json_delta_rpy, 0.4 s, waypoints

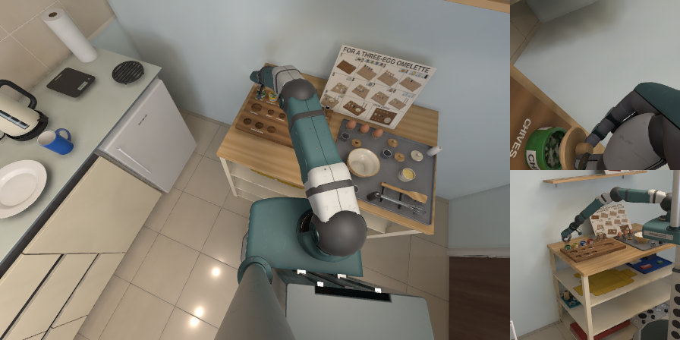R 817 222 957, 39 -31 -87, 63 77 0, 2, tips 16 36 124, 16 61 125, 7 45 63. Base. Camera -2 179 1727, 39 4 -92, 10 -100 0

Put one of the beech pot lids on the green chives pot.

{"arm": {"position": {"x": -4.1, "y": 0.1, "z": -4.9}, "rotation": {"roll": 1.1, "pitch": -2.3, "yaw": -0.2}, "grip": 0.00, "thumb": {"thumb_x": 1.6, "thumb_y": 13.0, "thumb_z": -4.1}, "index": {"index_x": 1.5, "index_y": -11.5, "index_z": -3.8}, "middle": {"middle_x": 0.0, "middle_y": 0.1, "middle_z": 0.0}}}
